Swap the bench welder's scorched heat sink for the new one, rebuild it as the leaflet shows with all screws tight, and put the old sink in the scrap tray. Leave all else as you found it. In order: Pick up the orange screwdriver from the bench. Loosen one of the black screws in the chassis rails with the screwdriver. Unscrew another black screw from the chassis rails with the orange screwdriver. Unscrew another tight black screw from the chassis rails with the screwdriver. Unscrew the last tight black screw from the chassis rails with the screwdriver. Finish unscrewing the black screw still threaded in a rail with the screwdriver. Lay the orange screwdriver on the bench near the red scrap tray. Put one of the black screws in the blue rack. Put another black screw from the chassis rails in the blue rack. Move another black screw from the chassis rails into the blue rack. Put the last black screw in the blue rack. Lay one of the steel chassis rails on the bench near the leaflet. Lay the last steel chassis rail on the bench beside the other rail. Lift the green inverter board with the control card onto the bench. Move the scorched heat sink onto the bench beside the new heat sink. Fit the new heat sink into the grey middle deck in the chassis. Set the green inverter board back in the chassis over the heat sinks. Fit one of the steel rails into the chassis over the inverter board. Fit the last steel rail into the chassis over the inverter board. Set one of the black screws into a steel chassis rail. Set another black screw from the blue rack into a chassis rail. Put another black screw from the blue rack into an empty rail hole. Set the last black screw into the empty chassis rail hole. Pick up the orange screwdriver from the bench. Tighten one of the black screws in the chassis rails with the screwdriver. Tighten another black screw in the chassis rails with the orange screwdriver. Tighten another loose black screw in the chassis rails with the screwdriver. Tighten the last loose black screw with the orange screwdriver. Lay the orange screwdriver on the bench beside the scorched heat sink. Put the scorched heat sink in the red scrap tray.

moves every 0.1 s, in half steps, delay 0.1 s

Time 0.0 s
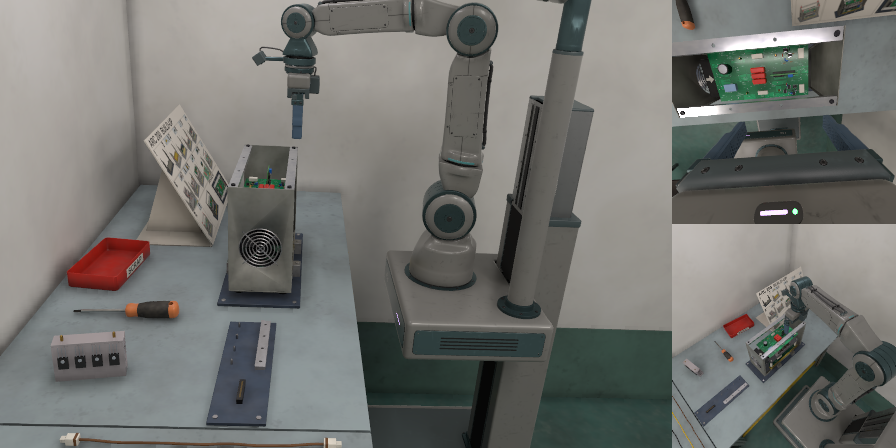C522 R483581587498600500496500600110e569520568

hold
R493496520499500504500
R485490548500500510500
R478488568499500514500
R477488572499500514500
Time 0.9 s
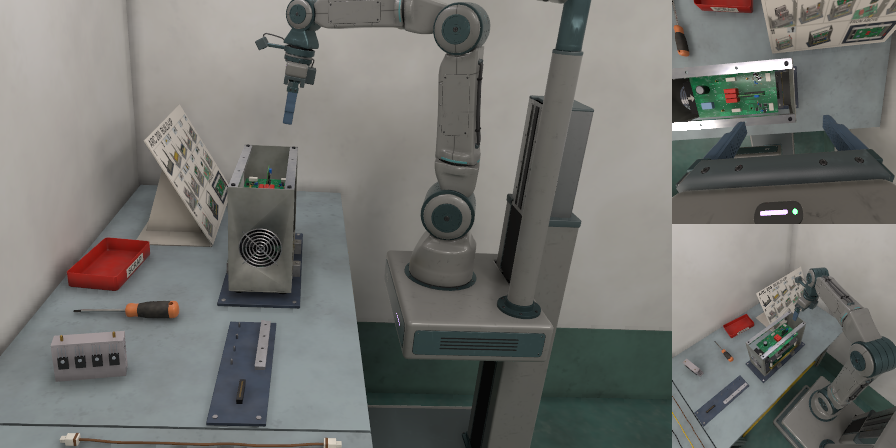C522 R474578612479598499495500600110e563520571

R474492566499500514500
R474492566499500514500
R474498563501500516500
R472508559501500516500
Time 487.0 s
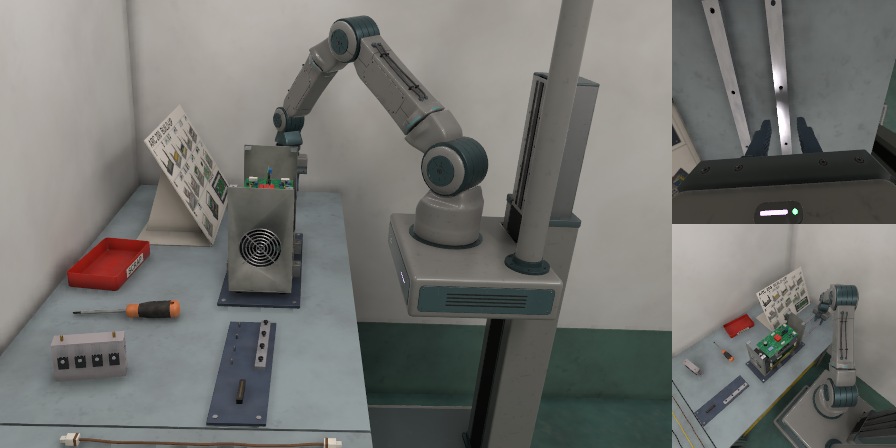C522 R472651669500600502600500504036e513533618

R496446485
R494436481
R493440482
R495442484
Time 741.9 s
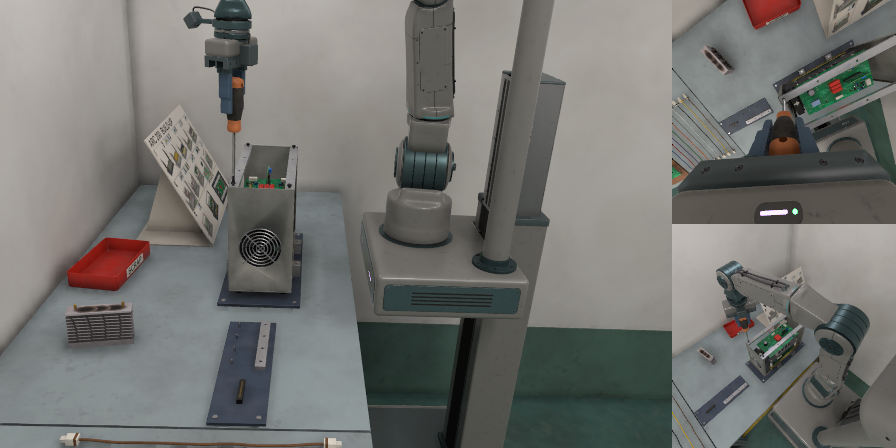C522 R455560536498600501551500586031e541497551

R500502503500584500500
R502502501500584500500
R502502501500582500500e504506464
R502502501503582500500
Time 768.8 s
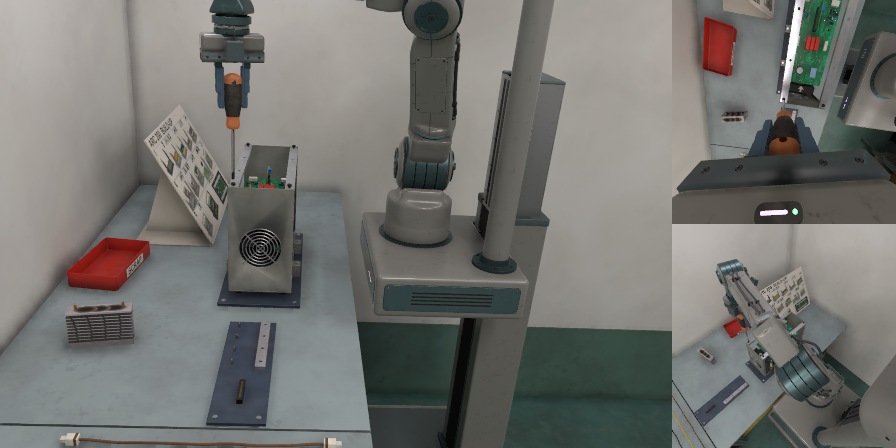C522 R455559536499600503590500544031e542504527

R498500499498410499500
R498500499499408502500
R500498500499408502500
R500498500500410500500
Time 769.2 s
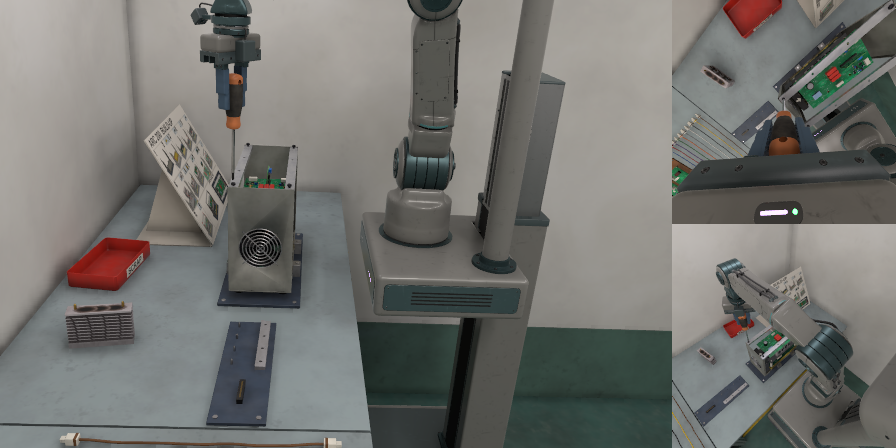C522 R455559536498600501541500591031e543499541

R498500499500410500500
R500500497500410500500
R500500500500410500500
R500500500500410500500
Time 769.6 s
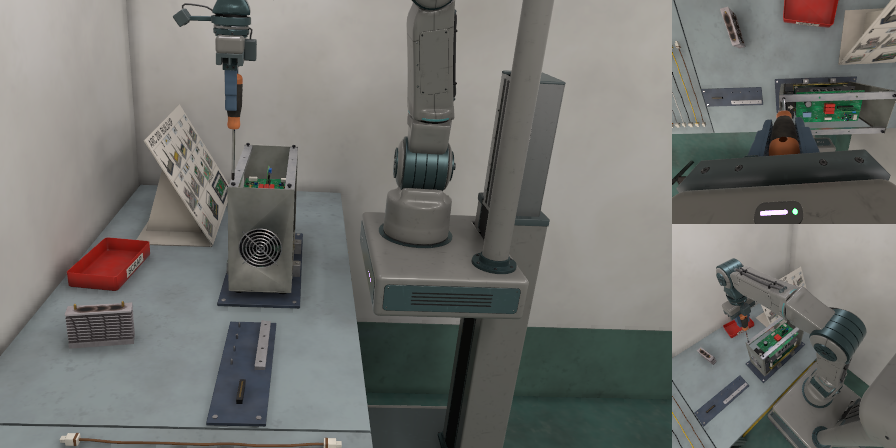C522 R455559536498600499474500597031e541497550

R500500500500408500500
R500498500500408500500
R500498500500410500500
R501498498500410500500e497498518
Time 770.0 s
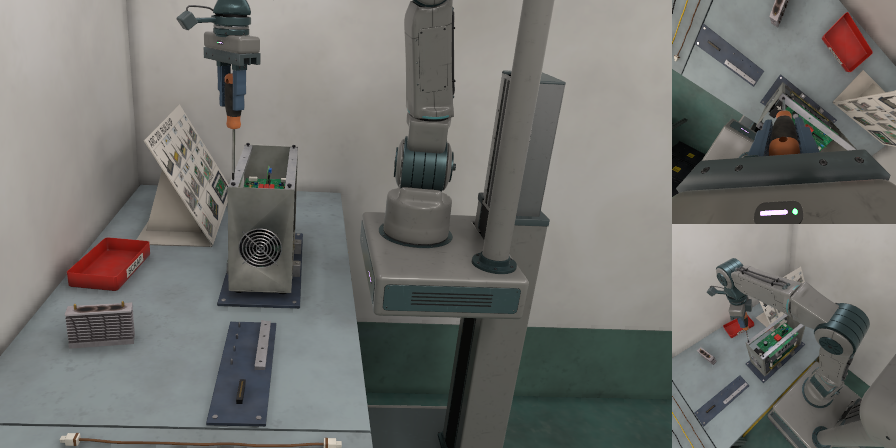C522 R455559536499600498418500558031e541497553

R503500500500408500500
R502498501500408500500
R503498500500410500500
R503498500500410500500
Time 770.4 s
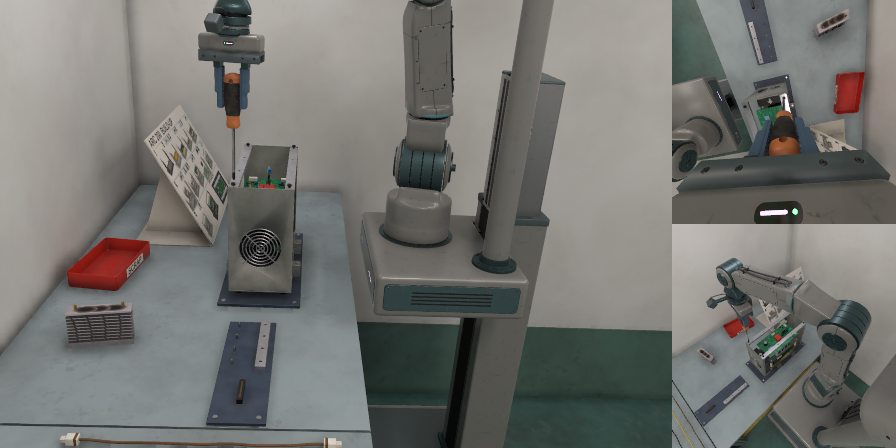C522 R455558536500600498400500493031e541496555

R502500501500408500500
R501500498499408502500
R501500498499408502500
R502498501500416500500e499500509
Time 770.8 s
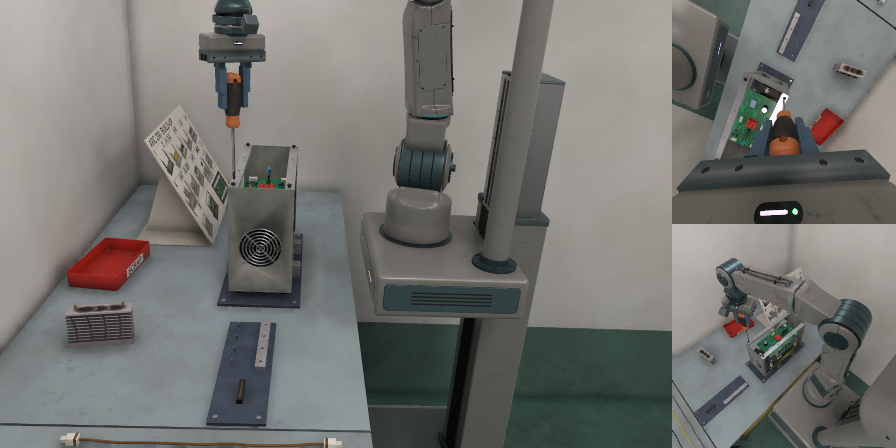C522 R455559536501600498428500431031e541496557

R502498501500448500500
R500498500500482500500
hold
R500500500500500500500
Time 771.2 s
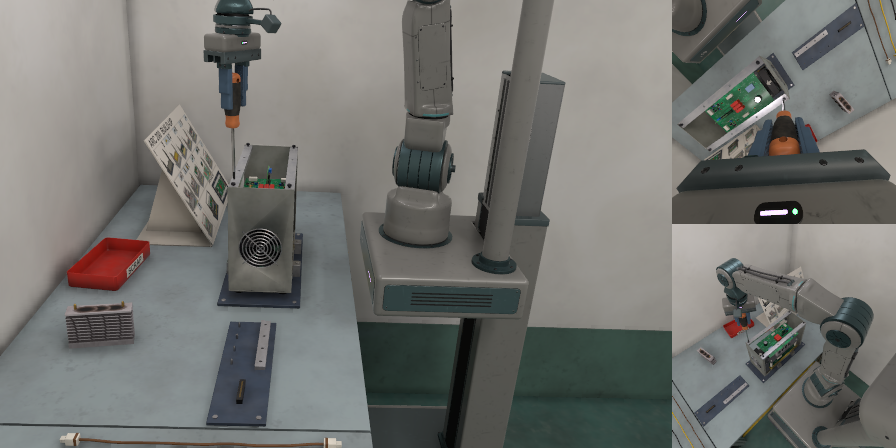C522 R455558536502600499453500412031e541496557

hold
hold
hold
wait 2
R497504500
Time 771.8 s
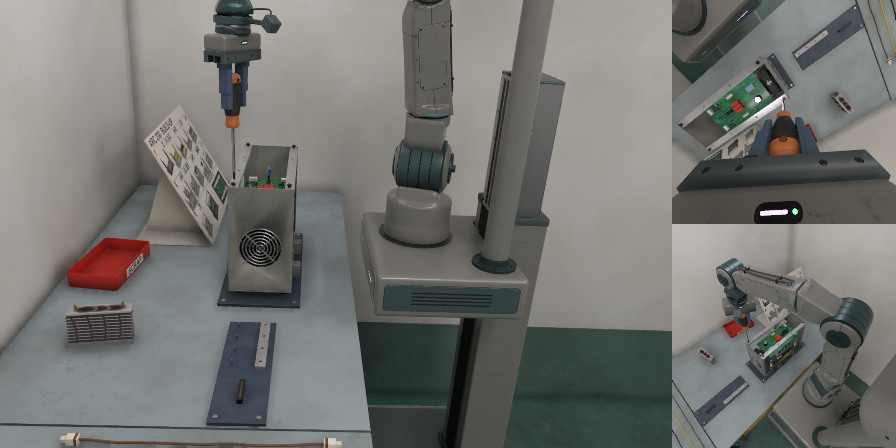C522 R455558536502600499453500411031e541496557

R496508499
R497508500
R500506500
R502506501
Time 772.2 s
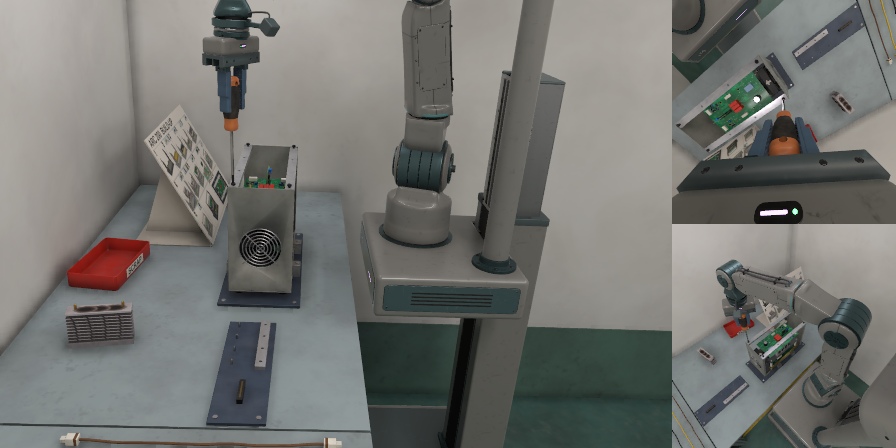C522 R455560536502600499453500411031e540496556

R500508500500502500500
R500504500500514500500
R500502500500530500500
R500502500500536500500
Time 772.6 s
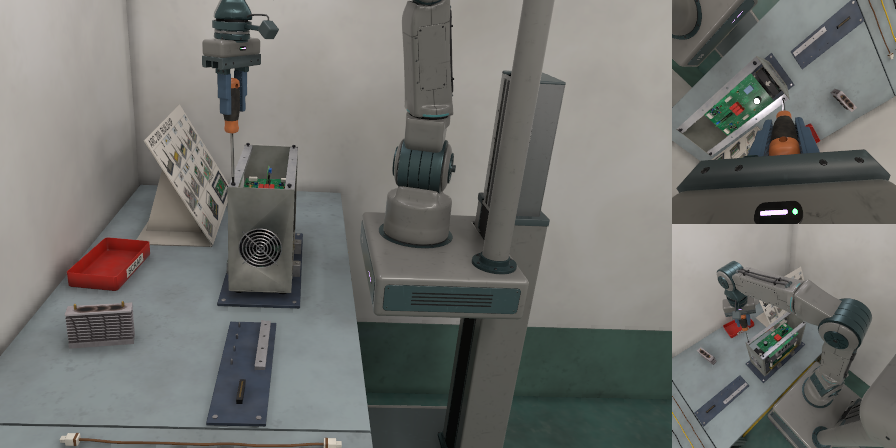C522 R455561536502600498441500419031e540496556

R500502500500540500500
R500502500500560500500
R500504500500582500500e500500497
R500504500501592498500
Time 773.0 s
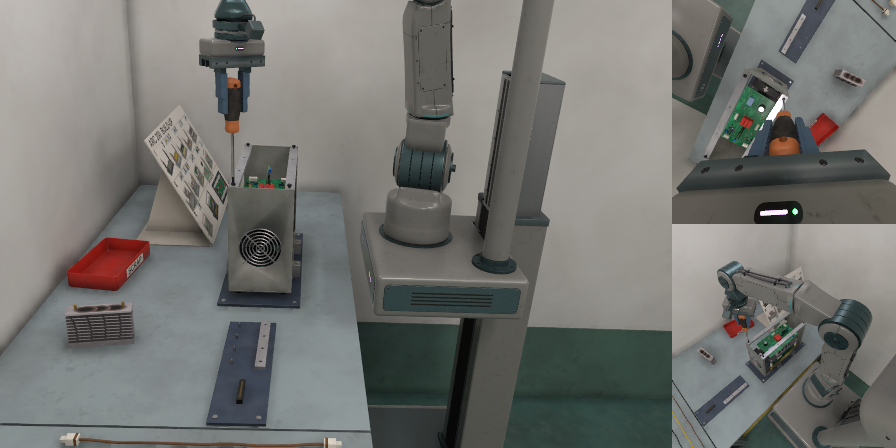C522 R455561536501600498414499450031e541496556

R500504500501592498500e499500494
R500504500501592498500
R499504502500594500500
R499502502500594500500
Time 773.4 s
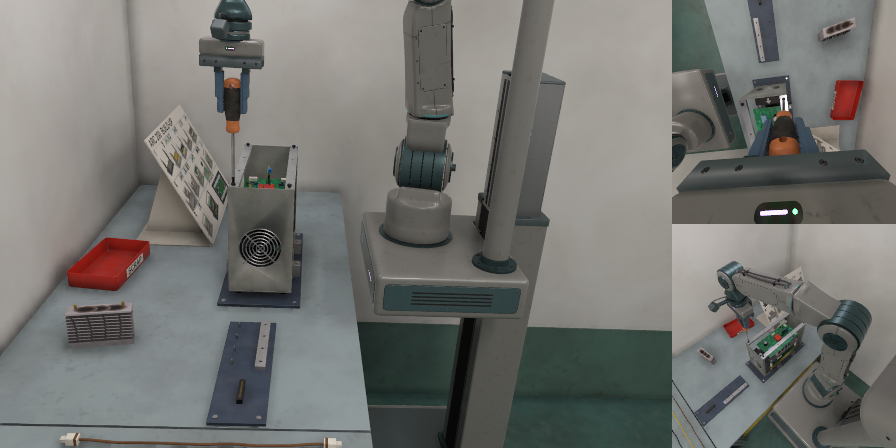C522 R455561536499600497401500517031e541496554

R499502502501594498500e500502490
R499502502500594500500
R498502503500592500500
R499502502500592500500
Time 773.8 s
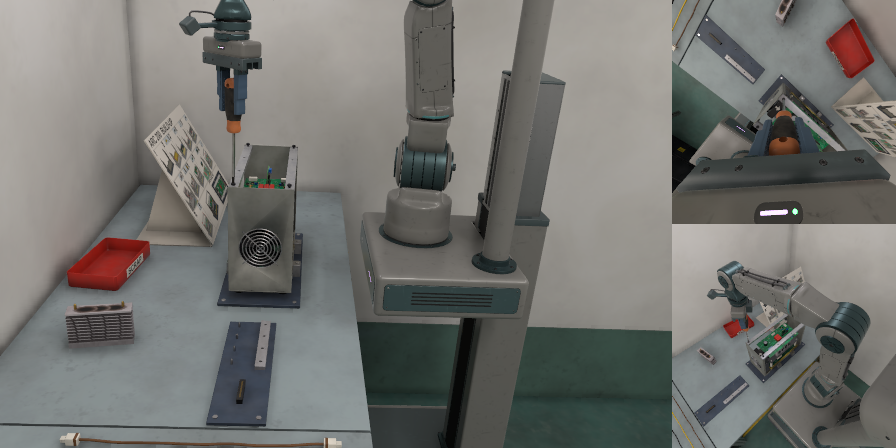C522 R455561536498600498436501577031e541497552

R497502500503594500500e503506472
R499504502502594501500
R499504502500592500500
R499502502502592501500
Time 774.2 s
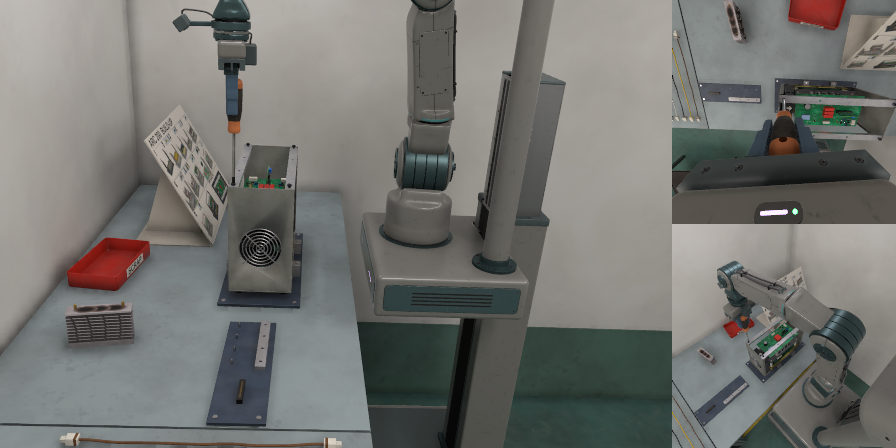C522 R455561536498600499509501600031e542498545

R500502500503594500500
R502502501502594501500
R500502503502592501500
R502502501502592501500
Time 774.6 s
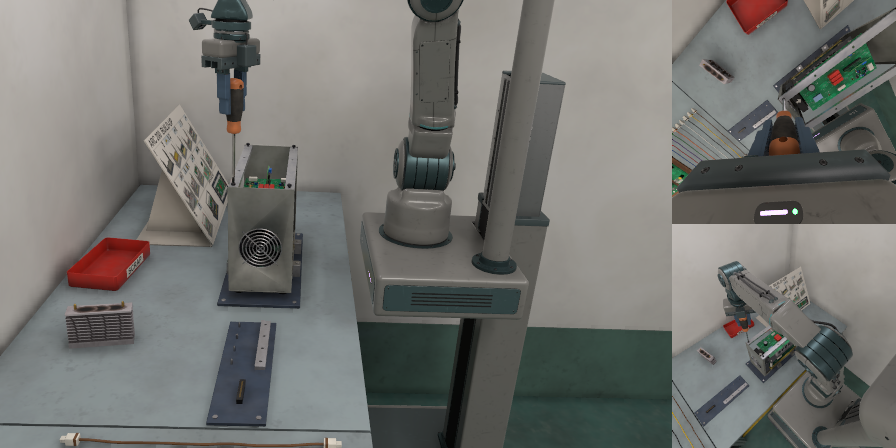C522 R455561536498600500565501576031e542502532

R502502501503592500500
R502504501503592500500
R502504501503592500500
R502504501503592500500
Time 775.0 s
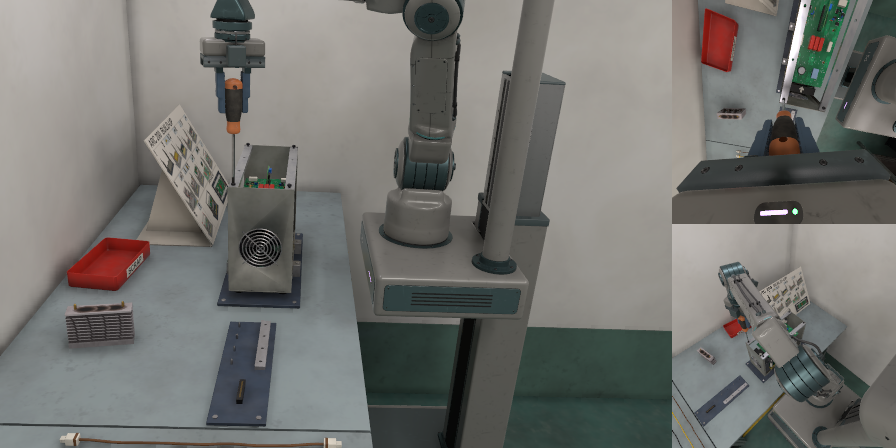C522 R455561536500600501599500516031e541509518

R503504500503594500500
R502504501503594500500
R500504500501586498500
R500504500501554498500
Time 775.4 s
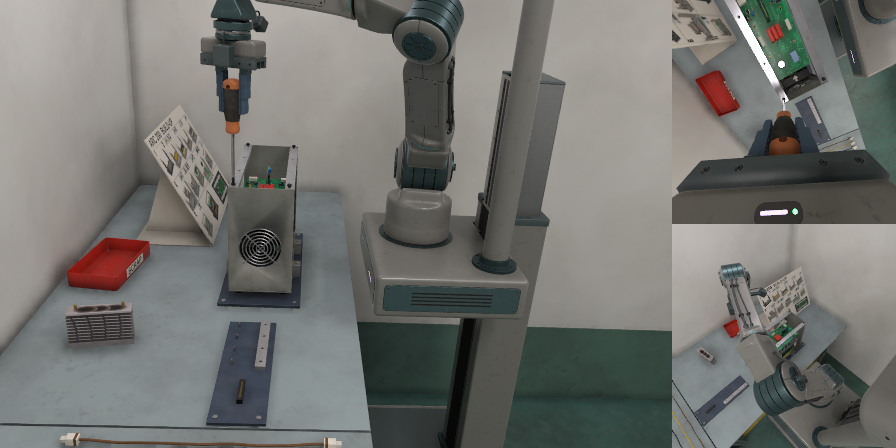C522 R455561536501600501584499446031e536518507

hold
hold
hold
R500498500
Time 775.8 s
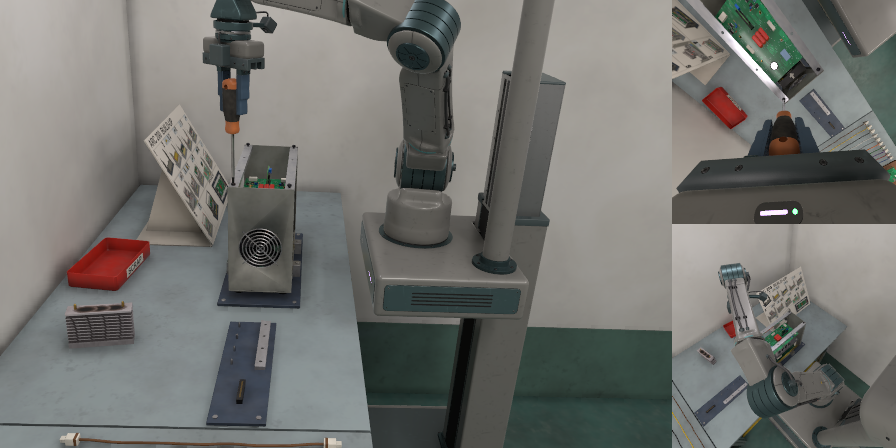C522 R455561536501600501582500443031e536519506

R500492500
R502488501
R500488503500494500500
R499492502500462500500
